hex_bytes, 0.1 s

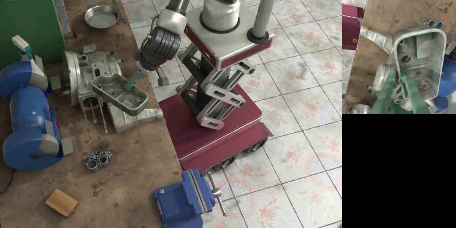R -99 998 787, -40 90 16, -58 -11 -81, 2. Camera 1244, 3 83 56, 100 -3 0

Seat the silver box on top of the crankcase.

7487C384285A7EA8D5FFE
